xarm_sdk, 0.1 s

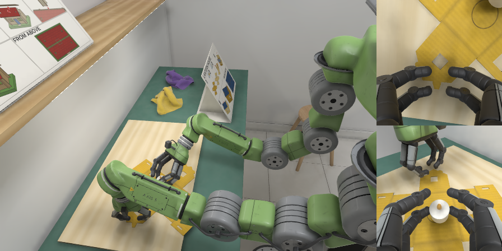R 611 -46 77, 47 69 -55, 82 -57 0, 26, tips 18 -21 147, 18 21 146, -18 23 147, -18 -23 147. L 663 91 35, 3 -17 -99, -98 -20 1, 24, tips 18 21 131, 18 -19 130, -18 -19 130, -18 19 130. Base. Camera 329 525 816, 21 -76 -62, -97 -22 -5
right.set_servo_cartesian([611.0, -46.1, 77.5, -179.9, -56.7, 55.3])
right.set_gripper_position(179)
right.move_thumb(18.5, -21.5, 146.7)
right.move_index(18.4, 21.0, 146.4)
right.move_middle(-18.4, 22.9, 146.7)
right.move_ring(-18.4, -23.0, 146.7)
left.set_servo_cartesian([663.1, 90.8, 35.3, 179.6, -9.6, -78.7])
left.set_gripper_position(160)
left.move_thumb(18.4, 20.5, 130.6)
left.move_index(18.4, -19.2, 130.3)
left.move_middle(-18.4, -19.2, 130.4)
left.move_ring(-18.4, 19.1, 130.5)
base.move(0.0, 0.0, 0.0)

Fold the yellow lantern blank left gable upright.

right.set_servo_cartesian([610.0, -33.8, 63.7, -179.3, -57.1, 56.4])
right.move_thumb(18.4, -21.3, 146.9)
right.move_index(18.4, 21.3, 146.5)
right.move_middle(-18.4, -13.0, 129.7)
right.move_ring(-18.4, 13.0, 129.7)
left.set_servo_cartesian([667.3, 101.2, 29.2, 179.7, -5.5, -78.7])
left.set_gripper_position(144)
left.move_thumb(18.4, 19.5, 129.6)
left.move_index(18.4, -16.2, 129.3)
left.move_middle(-18.4, -16.2, 129.4)
left.move_ring(-18.4, 16.1, 129.5)
base.move(0.1, 0.0, 0.0)
